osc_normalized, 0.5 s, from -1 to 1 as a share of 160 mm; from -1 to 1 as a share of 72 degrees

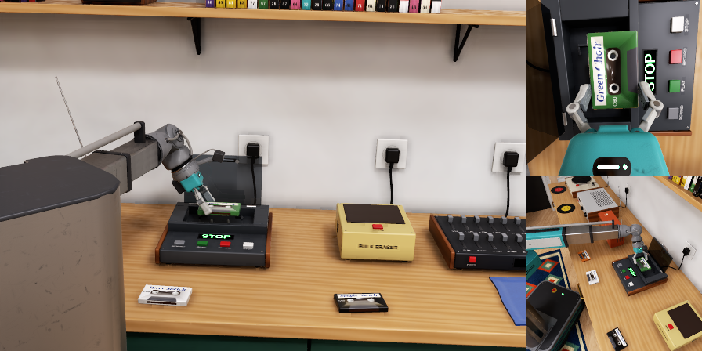R 340 -707 90, -39 -39 -83, -71 71 0, 63. Camera -867 256 663, 69 -65 -30, -68 -73 2

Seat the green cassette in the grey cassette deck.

[0.108, -0.096, -0.002, 0.000, 0.000, 0.000, -0.53]
